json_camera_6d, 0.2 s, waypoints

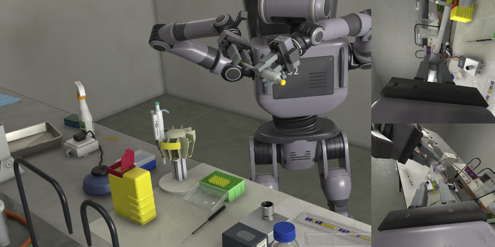R 171 -185 1671, 20 66 -72, -83 -29 -48, 31. L 212 -143 1568, -74 59 -31, 41 78 48, 23. Camera 912, -10 -92 -39
{"right": {"position": [0.171, -0.185, 1.671], "rotation": [0.527, -0.694, -0.491, -0.827, -0.286, -0.484], "gripper": 0.031}, "left": {"position": [0.212, -0.143, 1.568], "rotation": [-0.527, -0.228, 0.819, 0.410, 0.775, 0.480], "gripper": 0.023}}

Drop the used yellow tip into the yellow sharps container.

{"right": {"position": [0.171, -0.185, 1.672], "rotation": [0.524, -0.699, -0.487, -0.829, -0.287, -0.480], "gripper": 0.000}, "left": {"position": [0.213, -0.143, 1.568], "rotation": [-0.527, -0.228, 0.819, 0.410, 0.775, 0.480], "gripper": 0.000}}
